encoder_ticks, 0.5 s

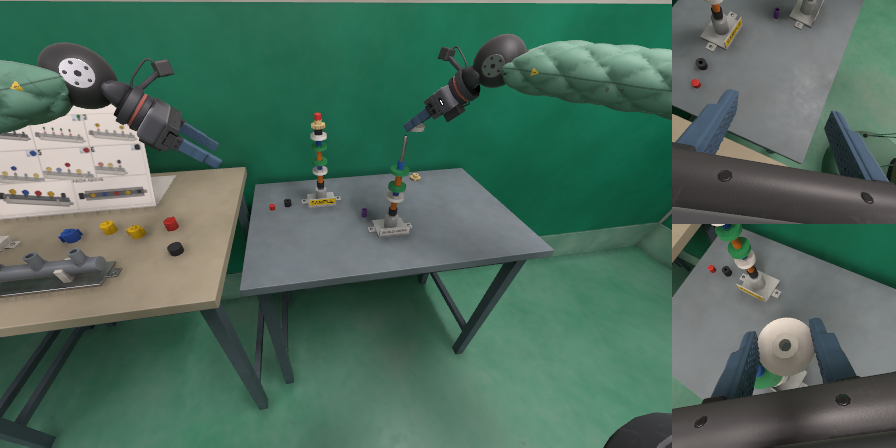R joints 125 69 -115 114 -79 47 3, 779 -336 319, 54 45 -71, 64 -77 0, 45. L joints 105 60 -91 119 -62 54 -22, 687 145 317, 16 -69 -71, -97 -23 0, 80. Torso joints 516. Camera 144 -16 545, 76 -14 -64, -18 -98 0
3470,2835,739,3342,1151,2587,2085,45,3245,2736,1008,3400,1339,2663,1794,80,516

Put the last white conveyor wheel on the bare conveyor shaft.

3481,2842,753,3408,1120,2594,2155,36,3245,2736,1008,3399,1338,2663,1793,80,516
